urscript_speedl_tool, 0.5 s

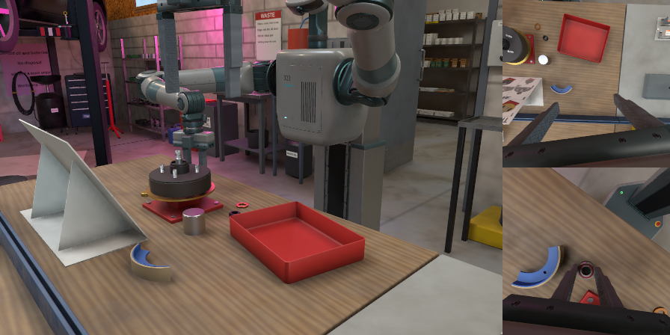R -190 414 1274, 0 100 0, 91 0 -42, 41. L -83 58 668, 0 100 0, 77 0 -63, 128. Camera 437, -1 28 96, 100 2 0

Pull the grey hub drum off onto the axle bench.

speedl(in_tool([-0.001, 0.000, -0.001, 0.00, 0.00, 0.00]), a=5) # right
rq_move(106) # right
speedl(in_tool([0.000, 0.000, 0.000, 0.00, 0.00, 0.00]), a=5) # left
rq_move(0) # left
